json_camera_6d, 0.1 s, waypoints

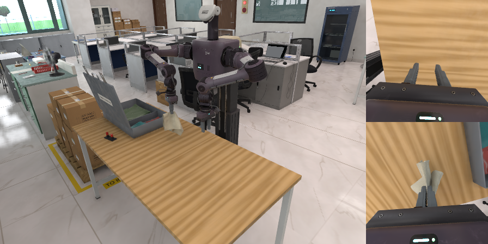R -79 -69 1626, 1 91 40, -40 -36 84, 2. L 140 42 1432, 6 89 45, -76 33 -56, 40. Base. Camera 1674, -5 -89 -44
{"right": {"position": [-0.079, -0.069, 1.626], "rotation": [-0.915, 0.175, -0.364, -0.403, -0.364, 0.840], "gripper": 0.002}, "left": {"position": [0.140, 0.042, 1.432], "rotation": [0.644, 0.309, -0.700, -0.763, 0.328, -0.558], "gripper": 0.040}, "base": [0.000, 0.000, 0.000]}

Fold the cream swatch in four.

{"right": {"position": [-0.118, -0.093, 1.647], "rotation": [-0.984, 0.047, -0.172, -0.177, -0.375, 0.910], "gripper": 0.000}, "left": {"position": [0.140, 0.042, 1.432], "rotation": [0.644, 0.308, -0.700, -0.763, 0.328, -0.557], "gripper": 0.040}, "base": [0.000, 0.000, 0.000]}
